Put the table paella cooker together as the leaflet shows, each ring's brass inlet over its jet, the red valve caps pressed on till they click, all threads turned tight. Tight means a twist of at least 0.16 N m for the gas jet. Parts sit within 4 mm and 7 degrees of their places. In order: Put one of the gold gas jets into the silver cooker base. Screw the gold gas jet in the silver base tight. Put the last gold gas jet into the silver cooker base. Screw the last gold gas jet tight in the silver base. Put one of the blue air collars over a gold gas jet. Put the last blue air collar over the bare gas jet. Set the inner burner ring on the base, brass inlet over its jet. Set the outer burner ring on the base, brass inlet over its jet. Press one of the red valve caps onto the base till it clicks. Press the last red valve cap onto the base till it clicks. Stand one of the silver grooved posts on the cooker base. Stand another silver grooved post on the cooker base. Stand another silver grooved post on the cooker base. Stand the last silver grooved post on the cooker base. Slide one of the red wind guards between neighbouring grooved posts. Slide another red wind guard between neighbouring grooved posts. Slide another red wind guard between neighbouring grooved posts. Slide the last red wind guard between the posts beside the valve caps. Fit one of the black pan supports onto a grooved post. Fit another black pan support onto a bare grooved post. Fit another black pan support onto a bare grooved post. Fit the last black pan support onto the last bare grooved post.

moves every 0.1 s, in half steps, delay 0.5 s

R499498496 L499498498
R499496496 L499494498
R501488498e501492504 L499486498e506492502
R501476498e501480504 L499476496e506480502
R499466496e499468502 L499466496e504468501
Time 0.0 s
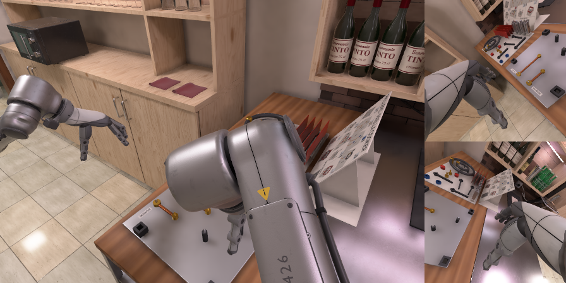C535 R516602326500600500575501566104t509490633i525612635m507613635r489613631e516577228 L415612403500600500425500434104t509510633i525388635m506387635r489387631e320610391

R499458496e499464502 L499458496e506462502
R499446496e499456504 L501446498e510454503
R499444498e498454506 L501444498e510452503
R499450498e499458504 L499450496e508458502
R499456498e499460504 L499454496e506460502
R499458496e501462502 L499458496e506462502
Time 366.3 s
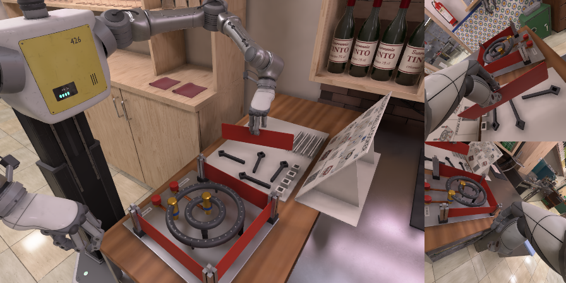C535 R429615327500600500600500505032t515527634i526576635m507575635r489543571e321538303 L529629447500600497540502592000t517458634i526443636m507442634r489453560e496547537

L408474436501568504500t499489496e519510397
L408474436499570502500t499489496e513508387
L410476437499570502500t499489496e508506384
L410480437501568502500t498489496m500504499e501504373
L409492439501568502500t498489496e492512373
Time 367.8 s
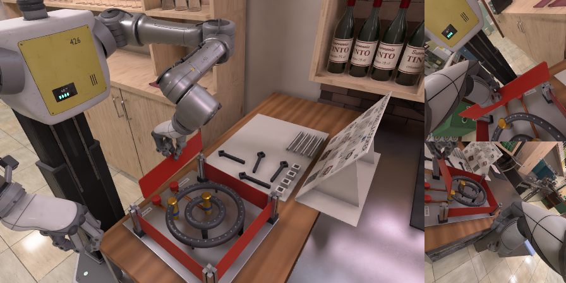C535 R429615326500600500600500505032t515527634i526576635m507575635r489543571e321538303 L464618400495600504583507445000t517458634i526443636m507442635r489453560e499553464

Lt498489496
Lt498489496
L499498504500500500500t498490496
Lt498490496
Lt498489496
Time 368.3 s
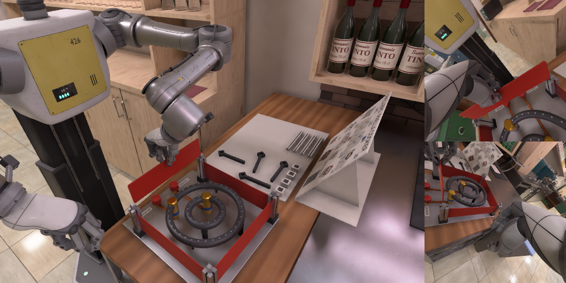C535 R429615327500600500600500505032t515527634i526576635m507575635r489543571e321538303 L461621398495600505578507437000t517458634i526443636m507442635r489453560e497555459

Lt498488496
Lt498488496
Lt498488496
Lt497489496m499505497
Lt497489496
Lt497489496
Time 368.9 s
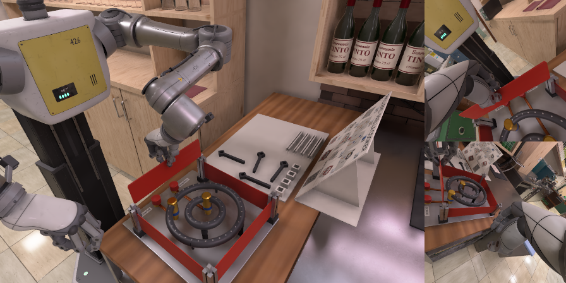C535 R429615327500600500600500505032t515527634i526576635m507575635r489543571e321538303 L461621397495600504578507437000t517458634i525444636m507442635r489453560e497556459

L500498506t497488496m500504498
Lt497488496
Lt497488496
Lt497488496
Lt497488496
Lt497488496
L499504504500498500500t497489496
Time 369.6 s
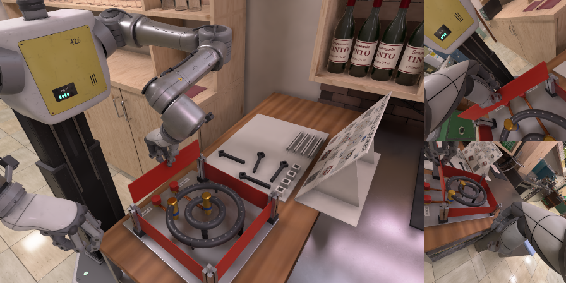C535 R429615327500600500600500505032t515527634i526576635m507575635r489543571e321538303 L461621398495600504578506437000t517458634i525443636m506443635r489453560e497556459

L496510505500496500500t497489496
L496510505t497488496
Lt497488496
Lt497489496
Lt497489496
Lt496489496
Lt496488496
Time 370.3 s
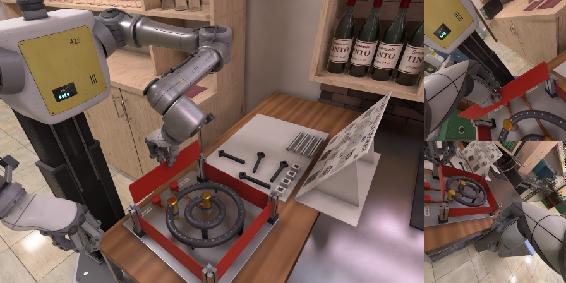C535 R429615327500600500600500505032t515527634i526576635m507575635r489543571e321538303 L461623398495600504578507438000t517458634i525443636m507443635r489453560e497556459

Lt496488496
L501498504498500501500t496488496
L501500504498498501500t496489496
L498500506498498501500t496489496
Lt496488496
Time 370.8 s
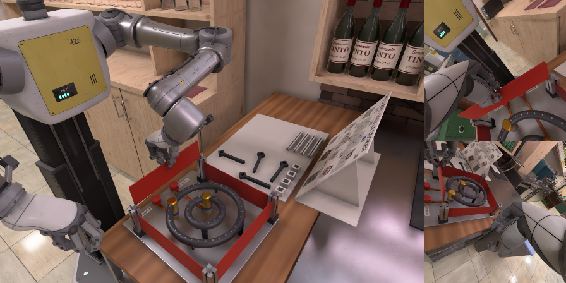C535 R429615327500600500600500505032t515527634i526576635m507575635r489543571e321538303 L461623398495600504579507439000t517458634i525443636m507443635r489453560e497557460

L499498504t496488496
L499500502t496488496
L499504502t496489495
L499508504t496489495
L499508504t496489496
L499508504t496488496
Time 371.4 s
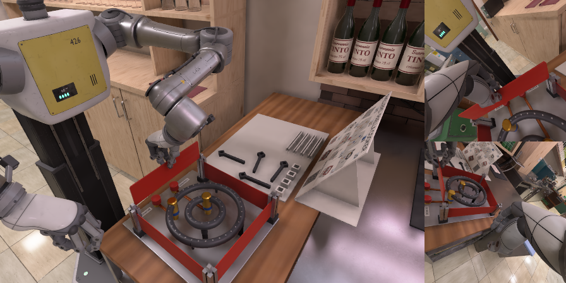C535 R429615327500600500600500505032t515527634i526576635m507575635r489543571e321538303 L461624398494600503579507439000t517458634i525443636m507443635r489453560e498557461

Lt496488496
Lt496488496
Lt496489496
Lt495489496
L499500504t495488496
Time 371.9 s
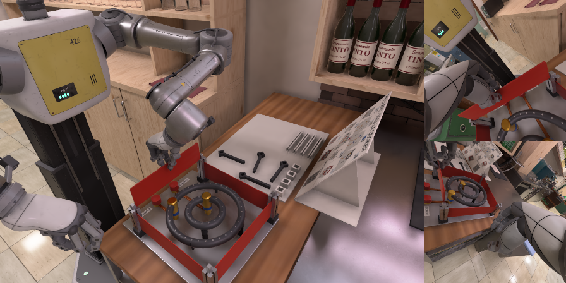C535 R429615327500600500600500505032t515527634i526576635m507575635r489543571e321538303 L461625398494600503579507439000t517458634i525444636m507443635r489453560e498559461

L499512502t495488496
L500528500t495488496e493516488
L500538500t495489496e492518485
L500542500500500500500t495489496
L499546502t495489496m500503499
L499546504t495488496
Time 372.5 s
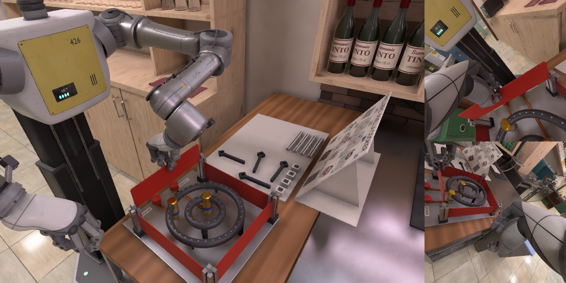C535 R429615327500600500600500505032t515527634i526576635m507575635r489543571e321538303 L461626398494600503579507439000t517458634i525444636m507443635r489453560e498559461

L499540504t495489496
L499532504t495489496
L499522504t495489496
L497516503t495489496
L497510503t495489496
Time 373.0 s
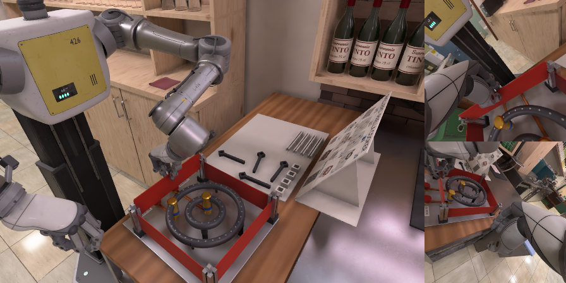C535 R429615326500600500600500505032t515527634i526576635m507575635r489543571e321538303 L461636398493600503579507439000t517458634i525444636m507442635r489453560e496565459

Lt495489496
L499500504t495489496
Lt495489496
Lt495489496
Lt495489496
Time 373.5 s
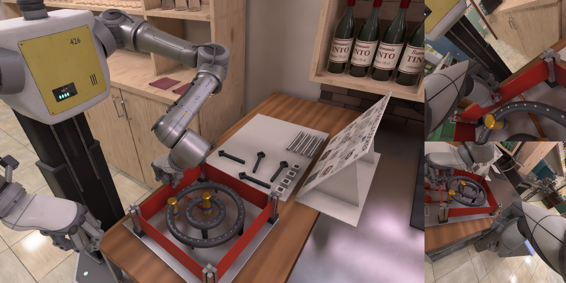C535 R429615327500600500600500505032t515527634i526576635m507575635r489543571e321538303 L461644398494600503579507439000t517458634i525443636m507442635r489453560e495570459

L499498502t496491497i499505498
Lt499497499i500502499m500501499
Lt500501500i500499500m500499500
L499498504
Lt500501500i499499500m500499500
Li500499500m500499500
Lt500503500i500497500m500497500
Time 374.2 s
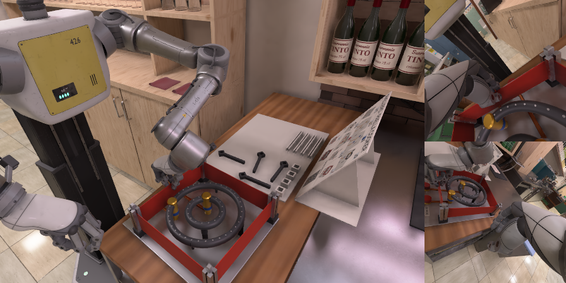C535 R429615327500600500600500505032t515527634i526576635m507575635r489543571e321538303 L461645398494600503579507439000t517458634i526443636m507442635r489453560e494571459

Lt499506500i500492500m500493500r500502503
Lt499509500i500489500m500490500r500503507
Lt499506500r500503507
Lr500501506
Li500499500r500500504
L499494502r500500503
L499476502
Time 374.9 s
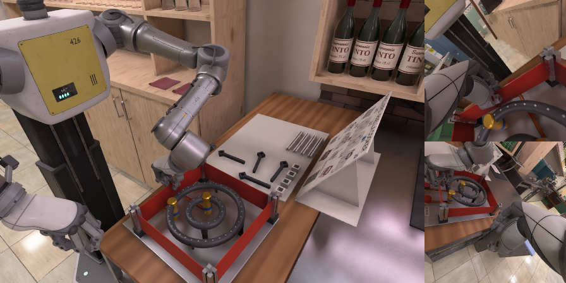C535 R429615327500600500600500505032t515527634i526576635m507575635r489543571e321538303 L461645398494600503579507439008t516463634i525439636m507438635r489453561e494571459

L503454505r500500501e508470502
L522438519500496500500e517458519
L546436536501494498500e524458540
L577452557501492498500e529466566
L600472572499490498500e528474577
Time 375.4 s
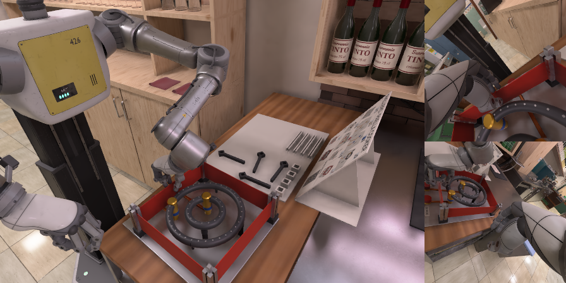C535 R429615327500600500600500505032t515527634i526576635m507575635r489543571e321538303 L461645398494600503579507439022t515469634i526430636m507430635r489456570e494571459

L611488579499488498500e525478582
L609496579501488498500e517486571
L607512578501490498500e511500563
L603530575501490498500e506512554
L601546575499490496500e503522542
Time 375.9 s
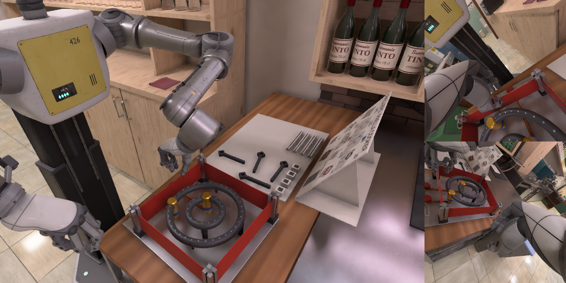C535 R429615326501600500600499505032t515527634i526576635m507575635r489543571e321538303 L470632404495600503581505442023t515469634i526430636m507430635r489456571e500561467

L602552573499490496500e500520537
L602556573499490496500
L600556572501490496500
L597554569502490494500
L588550564500490494500
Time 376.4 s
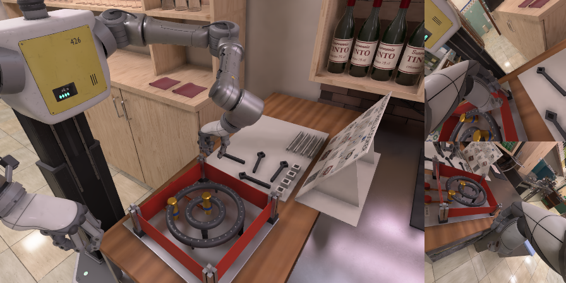C535 R429615327500600500600500505032t515527634i526576635m507575635r489543571e321538303 L497634423496600501587504450023t515469634i526430636m507430635r489456571e504559487

L570544553499492496500e494526484
L551536540
L529526521501498496500
L514520510
L505512504
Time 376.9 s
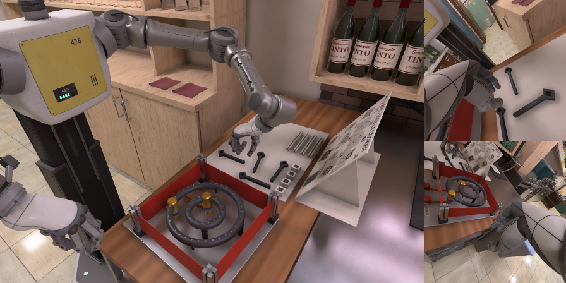C535 R429615327500600500600500505032t515527634i526576635m507575635r489543571e321538303 L524647441498600500591502459023t515469634i526430636m507430635r489456571e503566494

hold
L498502501
hold
hold
hold
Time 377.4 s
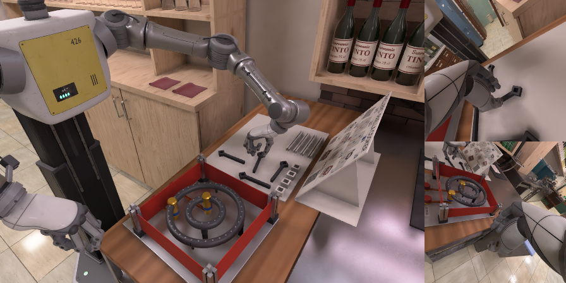C535 R429615327500600500600500505032t515527634i526576635m507575635r489543571e321538303 L536656450499600500593501463023t515469634i526430636m507430635r489456571e502571491

hold
hold
L499514504
L499530504
L497534503
L497524503
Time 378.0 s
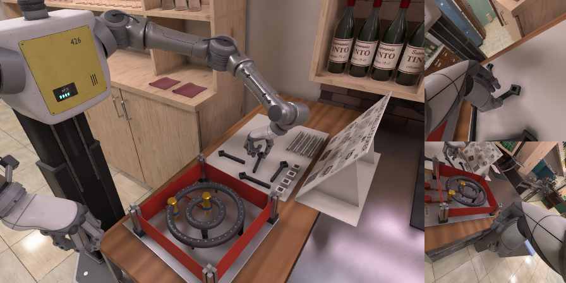C535 R429615327500600500600500505032t515527634i526576635m507575635r489543571e321538303 L536657450500600501593500463023t515469634i526430636m507430635r489456571e502572491

L497514503
hold
L498502501
L499500502
hold
hold
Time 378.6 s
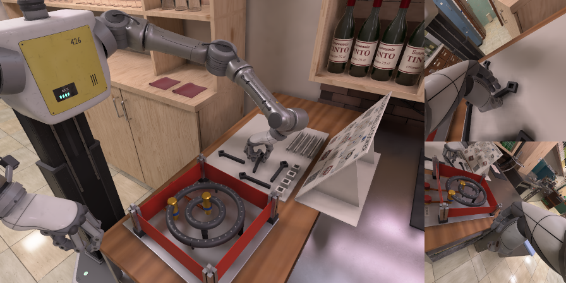C535 R429615327500600500600500505032t515527634i526576635m507575635r489543571e321538303 L536663450500600501593501463023t515469634i526430636m507430635r489456571e501576488

Lt500497500i500504500m500503500
Lt501496500i500506500m500505500
Li500507499
Lt501496500i500508499m500505500
Li500506499m500505500
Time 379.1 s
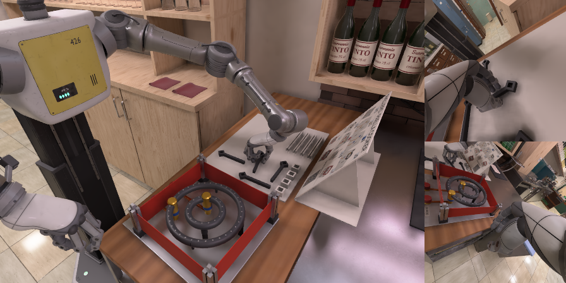C535 R429615327500600500600500505032t515527634i526576635m507575635r489543571e321538303 L536664450500600501593500463022t515468634i526430636m507430635r489456571e501576488

Lt501497500i500505500m500505500
Lt501496500i500499500m500505500
Lt501495500m500501500
Lt500496499i499503499m499502499
Lt501490496i499507498m499505497r500500498
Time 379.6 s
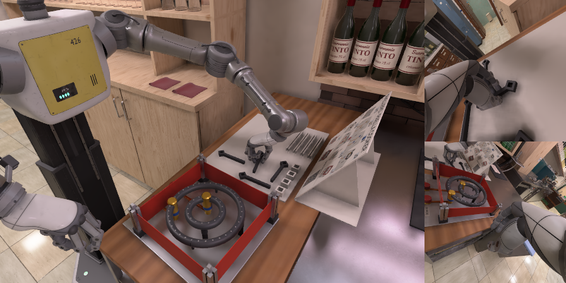C535 R429615327500600500600500505032t515527634i526576635m507575635r489543571e321538303 L536664450500600501593500463011t516464634i526437635m507436635r489456571e500576488

Lt501485494i498509497m499508496r500500497
Lt501484494r500500497
Lt501485495r500500497
Lt501485495i499507498r500500497
Lt501485495r500500497
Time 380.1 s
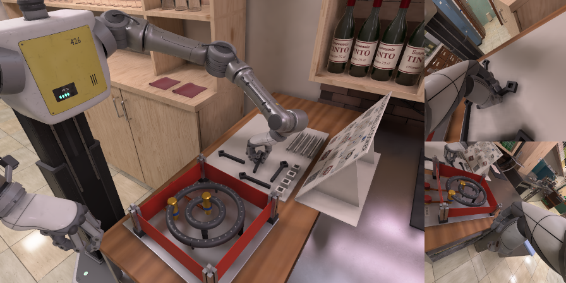C535 R429615327500600500600500505032t515527634i526576635m507575635r489543571e321538303 L536664450500600500593500463008t516463635i526439635m507439636r489456571e501576488

Lt501485495r500499497
Lt501485495r500499497
L495488503t501485495r500499497
L494468500t501485495
L480446490498494499500t501485495r500499498e513464520
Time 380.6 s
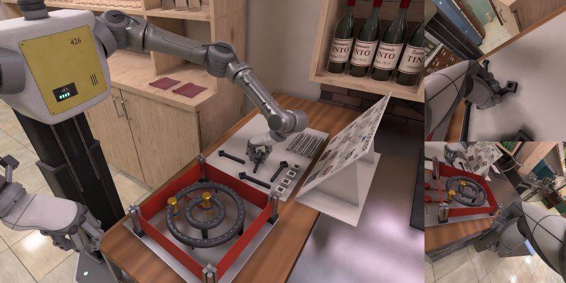C535 R429615327500600500600500505032t515527634i526576635m507575635r489543571e321538303 L536664450500600501593500463006t517462634i525441635m506440635r489456566e501576488

L454434472498488499500t500485495
L429430457500482500500t500485495r500499499
L413430446499478502500t500485495
L407430440499474502500t500485495e507464519
L404430437499474502500t500485495e506466510
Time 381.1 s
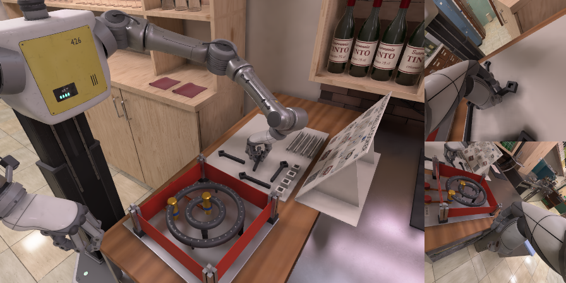C535 R429615327500600500600500505032t515527634i526576635m507575635r489543571e321538303 L536661450500600501593500463005t517462634i526441635m506440635r489455561e501575490

L402432437499474504500t500485495e505466504
L402438437499472504500t500485495
L402448437499472504500t500485495
L404458437499474502500t500485495
L415470447499478502500t500485495
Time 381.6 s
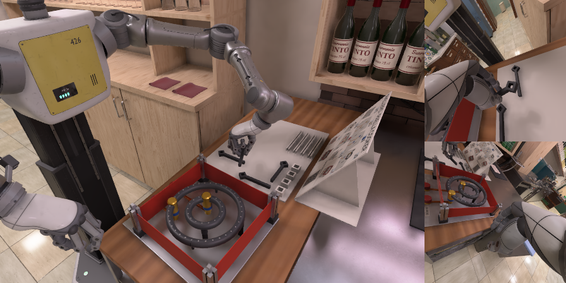C535 R429615327500600500600500505032t515527634i526576635m507575635r489543571e321538303 L516644437501600501598499480005t517462634i526440635m506440635r489454560e504564499

L433480458497482503500t500485495e501492484
L456490473497488503500t500485495e500498485
L473500486499492502500t500485495
L487506494t500485495
L494504500t499485495
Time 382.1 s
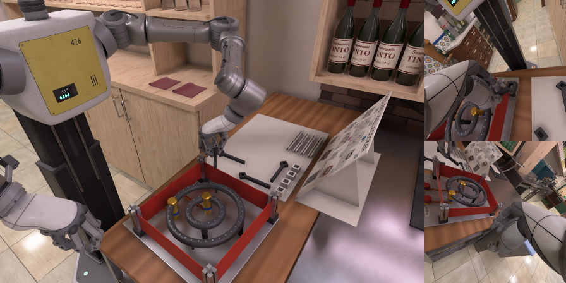C535 R429615327500600500600500505032t515527634i526576635m507575635r489543571e321538303 L492631420501600501600499503005t517462634i526440635m506440635r489454560e505557499

L498502501498500501500t499485495i498508497
Lt499485495
Lt499485495
L499498504t499485495m500506497
Lt499485495
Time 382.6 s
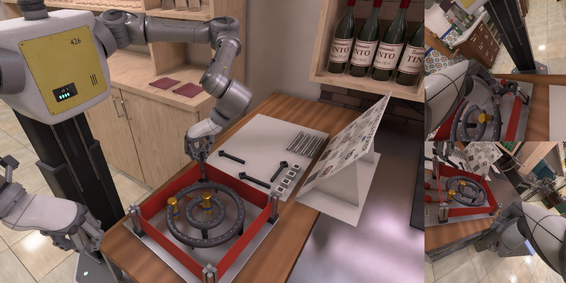C535 R429615327500600500600500505032t515527634i526576635m507575635r489543571e321538303 L484630414500600501599500510005t517462634i526440635m506440635r489454560e505557496

Lt499485495
Lt499485495
Lt499485495
Lt499485495
Lt499486495
L498500501501500502500t499486495
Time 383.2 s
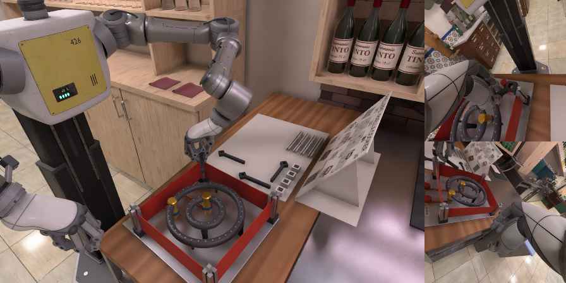C535 R429615327500600500600500505032t515527634i526576635m507575635r489543571e321538303 L484631414499600500599501510005t517462634i525440635m507440635r489454560e505557497

L498502501503500505500t499485495
L499502502504500507500t499486495
L499500504t498486495
Lt498486495
Lt498486495
L499502504t498486495
L499506502t498486495
L499508502t498486495
L499506502t498486495
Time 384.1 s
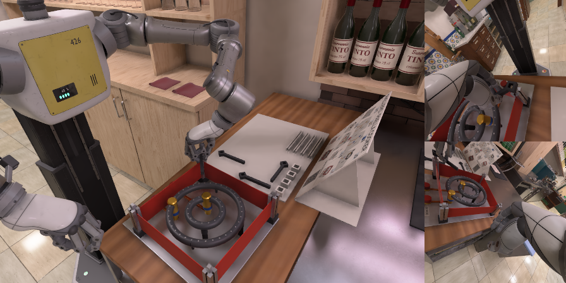C535 R429615327500600500600500505032t515527634i526576635m507575635r489543571e321538303 L484631414495600503599505510005t517462634i525440635m507440635r489454560e504559495

L499506504t498486495
L499504504t498486495
Lt498486496
Lt498486496
Lt498486495
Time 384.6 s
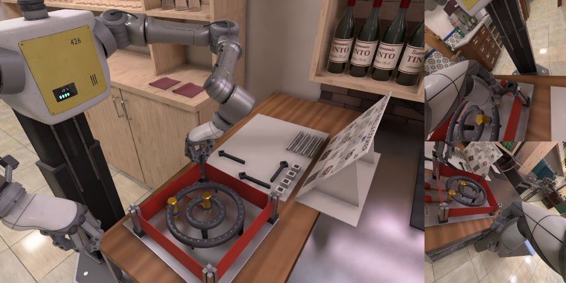C535 R429615327500600500600500505032t515527634i526576635m507575635r489543571e321538303 L484633414495600503599504510005t517462634i525441635m507440635r489454560e504559495

Lt498485495
L499500504t498486495
L499502504t498486495
L499506504499500502500t498486495
L499506502t497486495
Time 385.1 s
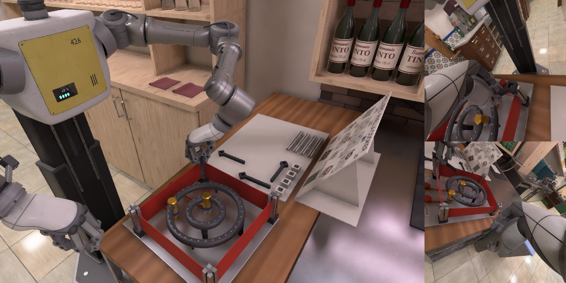C535 R429615327500600500600500505032t515527634i526576635m507575635r489543571e321538303 L484634414495600503599504510006t516462634i525441635m507440635r489454560e504560495

L499506502t497486495
L498506501504500499500t497486495
L498504501506500500500t497486495m499505498
L498502499508500500500t497486495
L500500500506500500500t497486495
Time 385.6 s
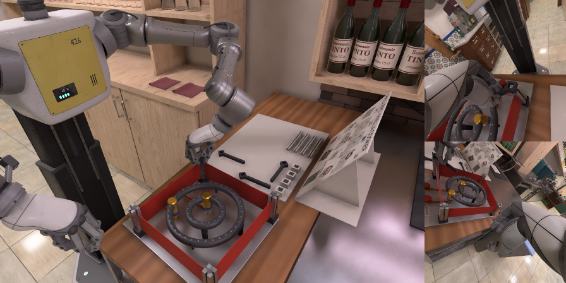C535 R429615327500600500600500505032t515527634i526576635m507575635r489543571e321538303 L484635415495600503599505510005t517462634i525441635m507440635r489454560e504561495

L499500502506500500500t497486495m500506497
Lt497486495
Lt497486495
Lt497486496
Lt497486496
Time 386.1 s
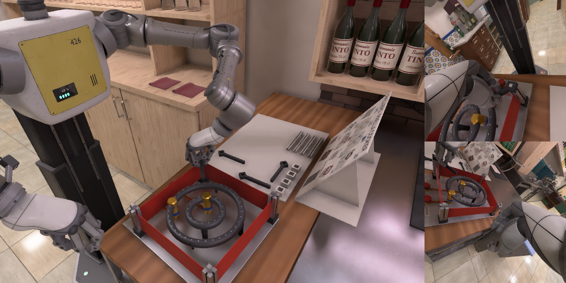C535 R429615327500600500600500505032t515527634i526576635m507575635r489543571e321538303 L484637414494600506599505511006t517462634i525441635m506440635r489454560e504562492

Lt497486496
Lt498493498i499504499m500503499
Lt500500499i500501500m500501500
Lt500501500i500499500m500499500
hold
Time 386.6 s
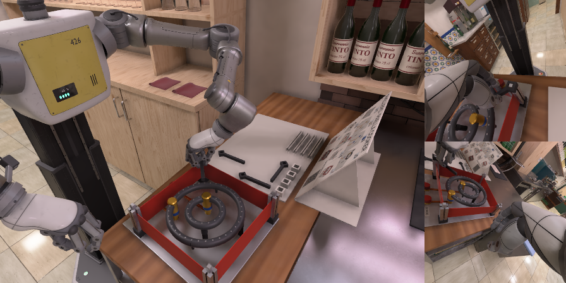C535 R429615327500600500600500505032t515527634i526576635m507575635r489543571e321538303 L484637414494599509599505511006t517462634i525441635m507440635r489454560e504562491

Lt500500499i500499500m500499500
Li500499500m500498500
Lt499504500i500495500m500495500r500500501
Lt499507501i500492500m500492500r500502505
Lt499505501r500501506
